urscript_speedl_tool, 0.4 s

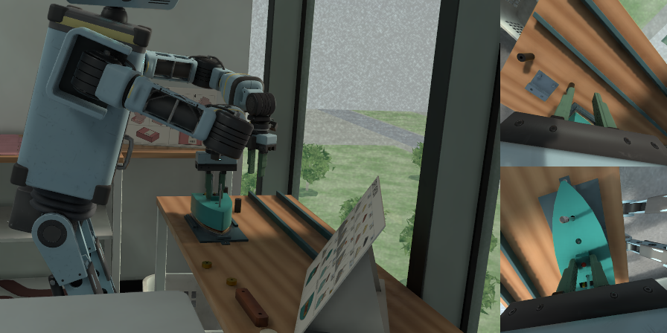R -70 497 1864, 0 100 0, -97 0 -25, 24. L 49 461 2035, 0 100 0, 70 0 -72, 34. Base. Camera 1394, 1 21 98, 100 -6 0

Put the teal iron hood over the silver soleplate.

speedl(in_tool([0.000, 0.000, 0.022, 0.00, 0.00, 0.00]), a=5) # right
rq_move(165) # right
speedl(in_tool([0.000, 0.000, 0.000, 0.00, 0.00, 0.00]), a=5) # left
rq_move(175) # left
set_base([0.000, 0.000, 0.000])
